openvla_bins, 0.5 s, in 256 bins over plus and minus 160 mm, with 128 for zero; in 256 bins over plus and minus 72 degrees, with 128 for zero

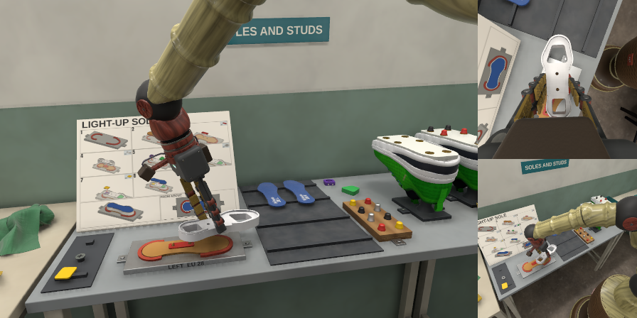R -57 130 687, 31 85 42, 51 22 -83, 49. Base. Camera 1202, -4 -95 -30

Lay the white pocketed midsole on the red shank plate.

73 144 125 133 161 132 84 128 128 128
